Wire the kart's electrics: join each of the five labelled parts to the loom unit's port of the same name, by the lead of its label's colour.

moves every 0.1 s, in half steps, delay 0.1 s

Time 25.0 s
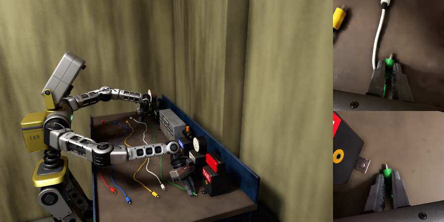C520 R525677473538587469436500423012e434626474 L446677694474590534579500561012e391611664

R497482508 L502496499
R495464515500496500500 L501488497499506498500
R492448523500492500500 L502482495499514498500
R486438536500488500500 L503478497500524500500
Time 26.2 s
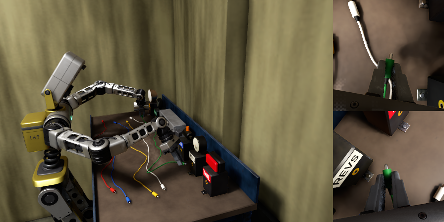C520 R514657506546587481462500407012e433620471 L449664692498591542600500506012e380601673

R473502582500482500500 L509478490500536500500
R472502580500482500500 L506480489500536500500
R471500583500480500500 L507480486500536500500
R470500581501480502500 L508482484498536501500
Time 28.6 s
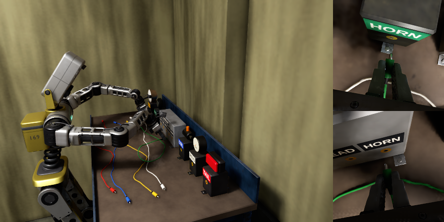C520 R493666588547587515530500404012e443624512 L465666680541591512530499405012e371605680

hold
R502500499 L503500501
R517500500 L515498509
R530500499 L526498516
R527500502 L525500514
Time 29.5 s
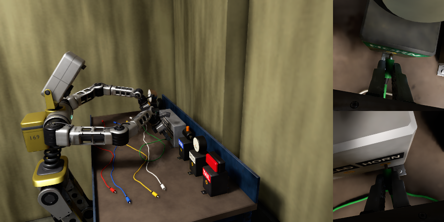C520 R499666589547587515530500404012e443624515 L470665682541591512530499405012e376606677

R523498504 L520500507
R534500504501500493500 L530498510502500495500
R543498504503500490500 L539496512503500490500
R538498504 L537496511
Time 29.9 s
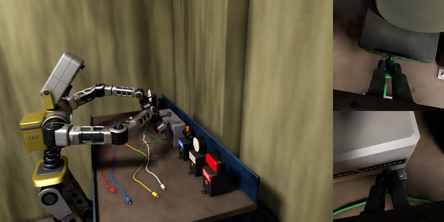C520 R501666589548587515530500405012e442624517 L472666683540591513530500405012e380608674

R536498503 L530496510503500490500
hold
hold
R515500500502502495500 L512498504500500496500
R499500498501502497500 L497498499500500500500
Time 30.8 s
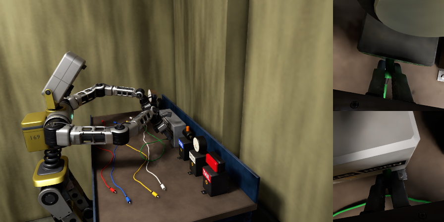C520 R501666589548586516530501405012e443623516 L472666683541591513530500405012e378607676

hold
R499498498500500500500
L495498498
R497498499
hold
R497498499
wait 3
R497498499500500500516 L495498498499500503516
hold
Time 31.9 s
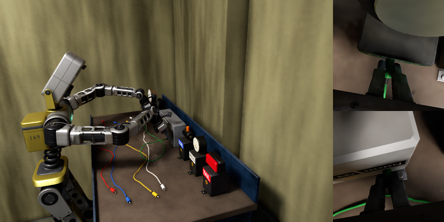C520 R501666589548586516530501405012e443623516 L472666683541590513530500405012e378607675

L495498498500500500500
hold
hold
R497498499 L498498501
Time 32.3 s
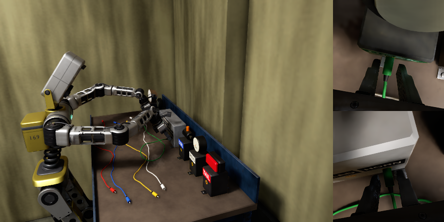C520 R501666589548586516530501405028e443623516 L472666683540591513530500405028e378607676

R490492497498500501500 L496494500
R482480492498504501500 L491488499500496500500
R473468487500508500500 L486482497500490500500
R470462473501516502500 L480476497500482500500
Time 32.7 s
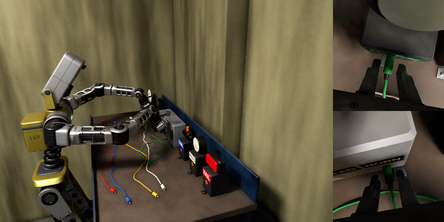C520 R498663588548587514528500404028e443622513 L470664683540591513532500405028e376605677

R471460456499522503500 L476474499500472500500
R476468441499526503500 L471474503500464500500
R483480431501528502500 L468478506500462500500
R492492428501528502500 L467482513500462500500
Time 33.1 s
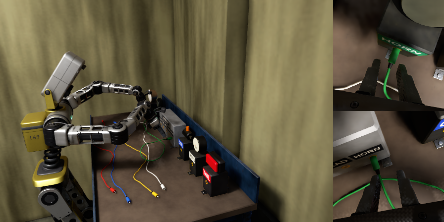C520 R492655577549587506512500401028e443618505 L465658683536591522552500415028e373601678

R498500425499528503500 L466486518500462500500
R502504424499528503500 L465490521498462501500
R502506424499528503500 L465494525499464503500
R502506424501528502500 L466498527501464502500
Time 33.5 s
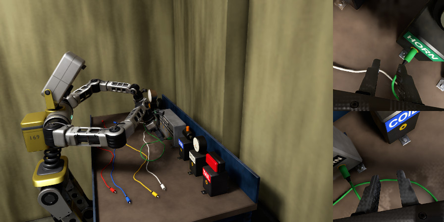C520 R492655561548588496490500400028e442618495 L457656687528591531574500433028e370599679

R502506424501528502500 L468502528500462500500
R502504424501528502500 L468504528500462500500
R502504426501528502500 L468504528500464500500
R502504424499528503500 L469506530500464500500e494492500
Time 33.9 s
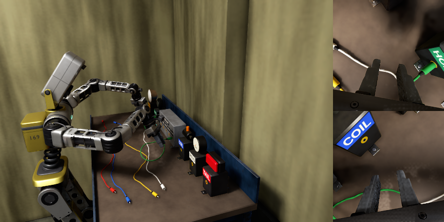C520 R492656544545588487470501405028e439619485 L450656693518591538590500456028e368599680

R500504425499528503500 L471506529500462500500e499494498
R501506426501528502500 L472506526500462500500
R501506426501528502500 L470510527501464502500
R500504425501528502500 L468512528501464502500
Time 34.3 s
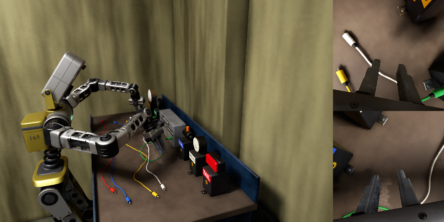C520 R493657528539589478450500413028e436620477 L443657699507591541599500483028e368598680

R500504425500528500500 L467512526500462500500
R500506425500528500500 L469512525500462500500
R501508426501528502500 L469512525500464500500
R501510426501528502500 L470514523500464500500
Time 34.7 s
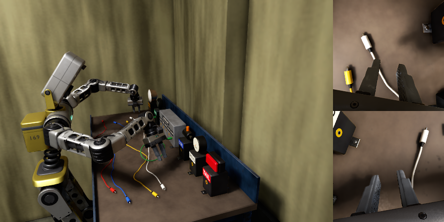C520 R493659511533590470433500426028e432620469 L436660705495591542599500512028e367600680

R499514427501530502500 L470516521500462500500
R496518432501528502500 L471518518500462500500
R497522439503528501500 L472518516500464500500
R496524448502528499500 L475516512500464500500
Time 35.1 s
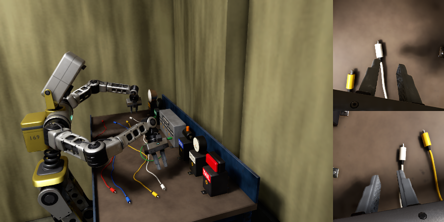C520 R493662496525590465418500442028e428621464 L430663709484591539592500539028e368602681

R495522461500528500500 L482512509500464500500
R496518474501522502500 L487510505500470500500
R498512486500516500500 L493508503501478502500
R499506492500510500500 L496502501500488500500
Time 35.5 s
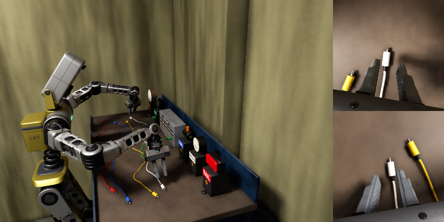C520 R492666488517591462409500459028e427622463 L426666711475591533580500560028e370604680

L499500498500496500500
hold
L500500500
hold
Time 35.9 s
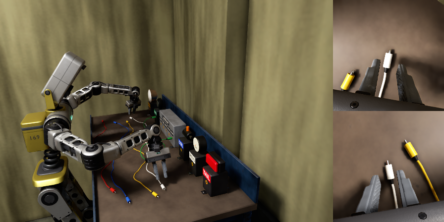C520 R492667487516591461408500461028e427622463 L425666711473591533577500563028e370604680

R499508498 L499508503
R500522496 L496522506
R503534492 L494536507
R504540490 L492542507
R503536492 L494536507
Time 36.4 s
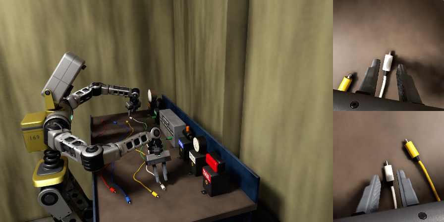C520 R492672486516591461408500461028e426624463 L425672712473591533577500563028e370607680

R502526495 L495524504
R501514497 L499514503
hold
L500502500
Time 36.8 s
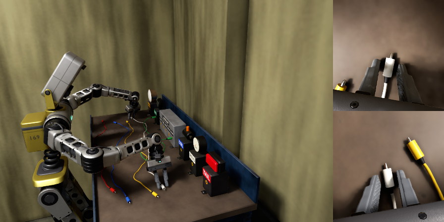C520 R492677485516591461408500461028e426626463 L424677713473591533577500563028e370609681

R500500500500500500472 L500500500500500500472
hold
hold
hold
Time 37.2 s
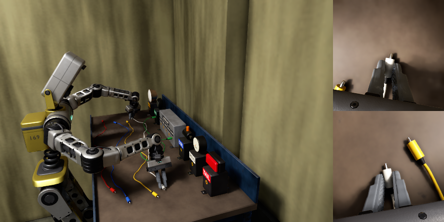C520 R492677485516591461408500461012e426626463 L424677713473591533577500563012e370609681

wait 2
R500498500 L501492497
R503494501 L504482494
R503486503500496500500 L506464487500506500500
R504480505499490503500 L510450481500514500500e491468499
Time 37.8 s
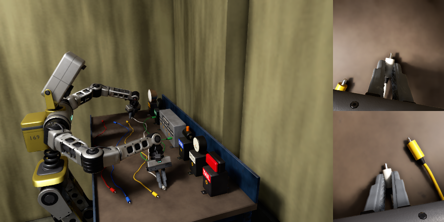C520 R493676485516591461408500461012e426625463 L424674712473591533578500563012e370607681

R505474507497482503500 L517440472500524500500
R506472509498476505500 L522442459500532500500
R506472510498472505500 L528450448500536500500
R506472510496472506500 L534462439500536500500
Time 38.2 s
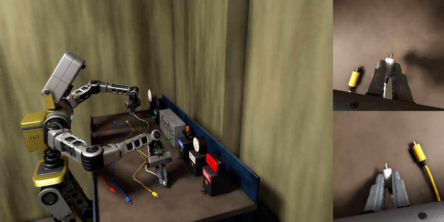C520 R494671487519591463415497448012e427623463 L428662705481591538589500546012e368600680

R508474510496472506500 L538476433500536500500
R509476511496472506500 L539488430498536501500
R510474515495472504500 L538494429498538501500
R511474517495472504500 L538498429500538500500
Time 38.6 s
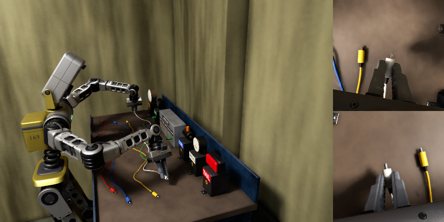C520 R496665490523590464428491431012e427621463 L436657690491591541598500520012e371597678

R512478519495472504500 L538500429500538500500
R514480518495472504500 L539502426500538500500e524488480
R515484520493472505500 L539502426499536498500
R515488522493472503500 L539500426497536499500
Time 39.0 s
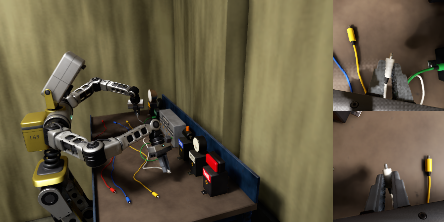C520 R498660494528590467445486418012e429619466 L445657674504590542600500491012e376595673

R515490526494472502500 L537500427498538501500
R517494526494472502500 L537500427500538500500
R517498526494472502500 L539500426500536500500
R518500527494472502500 L539500426500536500500
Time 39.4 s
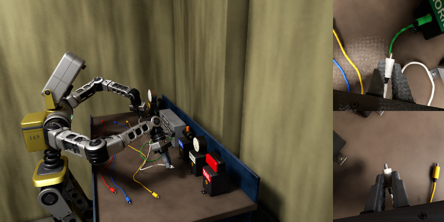C520 R502658499533589469464481408012e431618468 L453657658515591539593500463012e383595668

R519502525494472502500 L539502426499538498500
R520504524494472502500 L537500425499538498500
R520506524494472500500 L537500425500536500500
R522508521494472500500 L538500424500536500500e530496462
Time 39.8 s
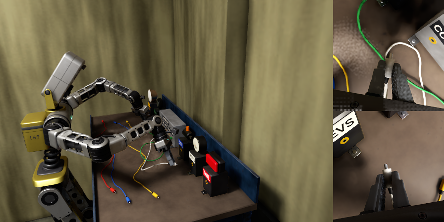C520 R506659505538588473485477404012e433619471 L462657642526591533579500439012e389595662

R523512519494472500500 L538500424500538500500
R522514517493472499500 L539500426500538500500
R521516515493472499500 L540506428498538501500
R523516514494472500500 L543510431497538499500
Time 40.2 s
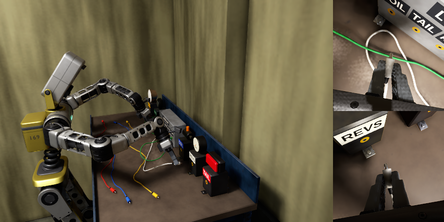C520 R511662509544587477505472404012e434620473 L470657625534591525559501419012e396596653

R522518511494474500500 L548520444499536498500
R518518508493474499500 L549526461499534498500
R516514507495480498500 L542530481500528500500
R510510504497486499500 L531528496500518500500
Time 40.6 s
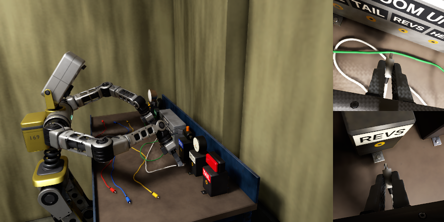C520 R515665511548586482524467409012e434621474 L481662614539591514535500406012e401602647

R506506504 L520520503499508498500
R504504500 L512510504
L505504502
hold
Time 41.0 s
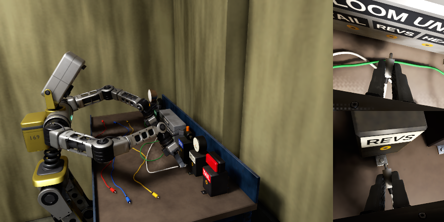C520 R517667512549585483528466410012e434621474 L485666615541591512530499405012e402604646

hold
hold
hold
hold
R517498500 L515500509
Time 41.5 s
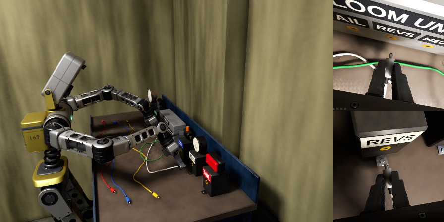C520 R517667512549585483528466410012e434621474 L485666615541591512530499405012e402604646

R532498500 L526500517
R529498503 L526502516501500502500
R517498504 L516500508
R510498504 L510500503
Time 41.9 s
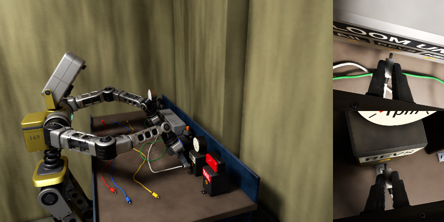C520 R522666512549585483528466410012e437621479 L490666618540591512530500405012e404606643

R510500503 L510500503501500497500
R515500505499498498500 L515500505
R520498507 L521498509501500497500
R530500511502498495500 L529498514501500493500
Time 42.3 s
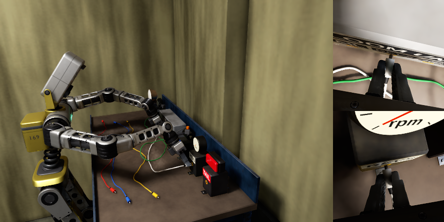C520 R524666513549585483528466410012e438621482 L491666618540591513530500405012e405608641

R536500514503498490500 L535498518503500490500
R530498511 L531498518
hold
L528498517
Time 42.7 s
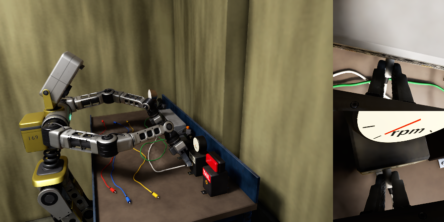C520 R525666513549585483528466410012e438621484 L492666618541590513529500404012e405609639

hold
R528500510 L526498516
R513500506502498495500 L512500508500500496500
R497500499500500500500 L496500500500500500500
R493500499 L493500499
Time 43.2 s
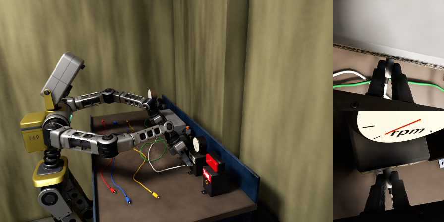C520 R525666513549585483528466410012e438621482 L492666618541590512529500404012e405608641

hold
hold
R498498501500500500500 L498498501500500500500 B500500500
hold
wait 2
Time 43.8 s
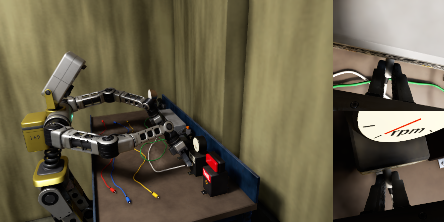C520 R525666513550585483528466410012e438621481 L492666618541590512529500404012e405607642

R498498501500500500516 L498498501500500500516
hold
hold
hold
hold
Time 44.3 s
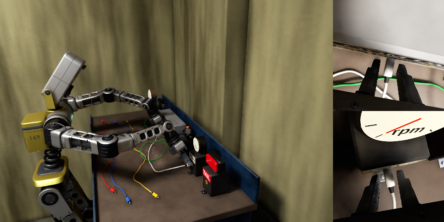C520 R525666513550585483528466410028e438621481 L492666619541590512529500404028e405607642

R495498498 L494496496
R488494498 L485488495501498502500
R482486499501504502500 L474474495501494502500
R477478501503508501500 L464462497498488501500
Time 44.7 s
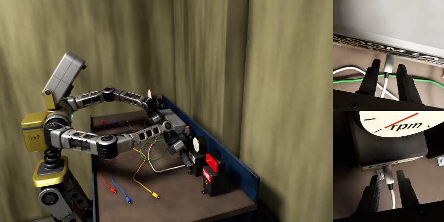C520 R523664513549585483527466410028e437620480 L489663617540591514531500405028e404605643

R470472499504514500500 L450458514500478500500
R464470491507522501500 L438462529500468500500
R461474483507526501500 L437474547500464500500
R461480477507526501500 L440488559499462503500
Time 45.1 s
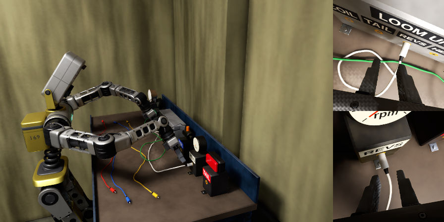C520 R515658511546586479514470406028e435618475 L477655623537590522551500414028e397597652

R460488471507526501500 L443500566499462503500
R462492466509526501500 L446504569501462502500
R465498462509524501500 L446506569500462500500
R466502460509524501500 L446506569500462500500
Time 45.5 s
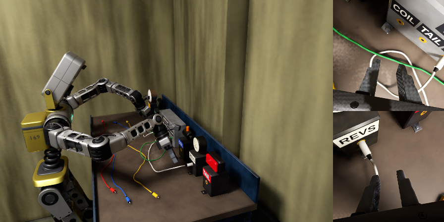C520 R507656504541588476495476403028e431618468 L465655638529591531573500432028e390595662

R468504459508526499500 L446506569501462502500
R470504458506526500500 L446504569501462502500
R470506458506526500500 L446506569500462500500e461494533
R471506460508526499500 L446506569500462500500
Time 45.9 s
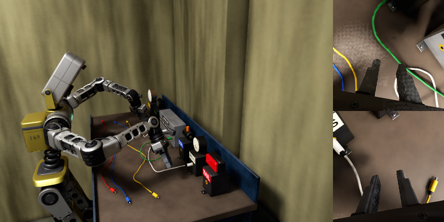C520 R500657495537589474476482405028e426618462 L453656653519591538590500456028e381594670

R470508458508526499500 L445506567500462500500
R470510458507524497500 L445506567501462502500
R471510460507524497500 L445506567501462502500
R471512460507526497500 L447506567500462500500
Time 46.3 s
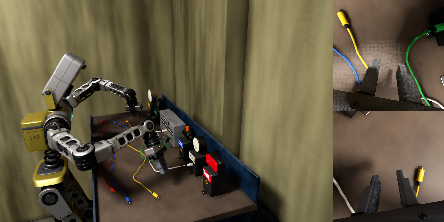C520 R494659486534590472458488410028e420619455 L440658668507591542599500483028e373595676

R469514461506526498500 L446510565500464500500
R470518463505526496500 L446514563500464500500
R471520466507526495500 L449518560500462500500
R474520472507524495500 L452522552501462502500e474510515
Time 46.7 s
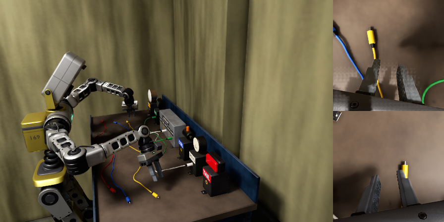C520 R487663477531590470441494420028e413619450 L429661682496591542599499511028e364598682

R480518476507524495500 L458526541501462502500e484508509
R484516483505524496500 L469524530500464500500
R487514490505520496500 L480518519500470500500
R493508494503514497500 L487512512500480500500
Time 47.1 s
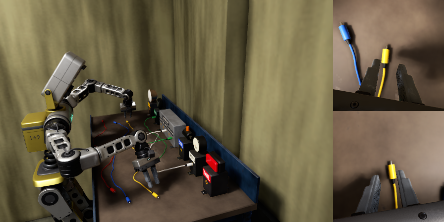C520 R483666474529591469428499431028e410620447 L421665689484591539593500537028e361600683

R496504495 L493506505500490500500
R499500498500502500500
R500500500 L500500500
hold
hold
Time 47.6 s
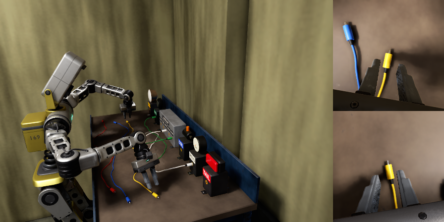C520 R483667473528591469426500433028e410620447 L421666689483591538591500541028e361601683

R501512497 L499512503
R504526494 L498526505
R506536493 L497536508
R506540493 L496540510
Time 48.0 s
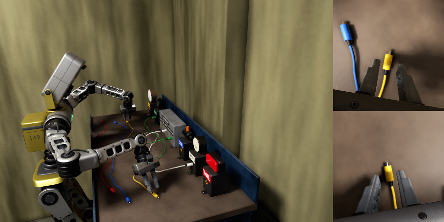C520 R484672472528591469426500433028e410621447 L420671690483591538591500541028e361603684

R506534493 L497534508
R505522496 L498524505
R502512499 L499512503
R500506500
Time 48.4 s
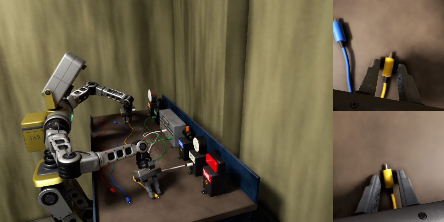C520 R485677471528591469426500433028e410622447 L420677692483591538591500541028e362605684

hold
L500500500
R500500500500502500472 L500500500500500500472
hold
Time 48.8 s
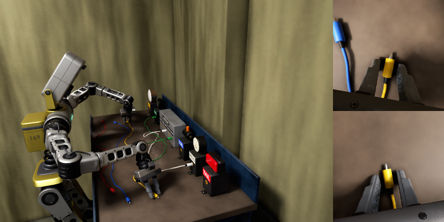C520 R484677471528591468425500434013e410622447 L419677692483591538591500541013e361605684

hold
hold
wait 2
R500490504 L503496501
R499478509500498500500 L503492503
